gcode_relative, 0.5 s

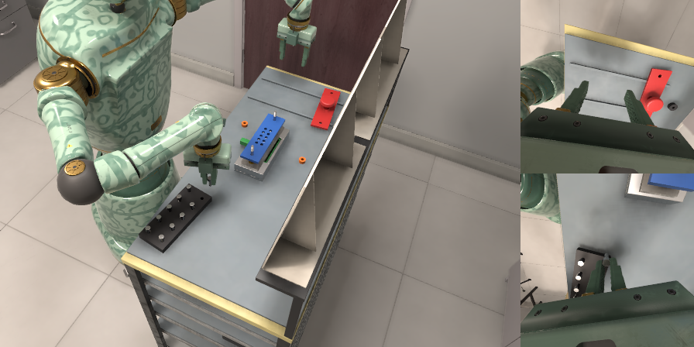R 464 -197 84, 0 0 -100, 94 35 0, 12. L 484 332 129, -1 -1 -100, 100 -1 -1, 65. Base. Camera 845 -808 984, -23 59 -77, 91 41 4

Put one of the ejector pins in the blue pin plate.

T1 G91 G1 X25.6 Y103.2 Z48.0 A0.1 B-0.2 C-3.7 S8.9
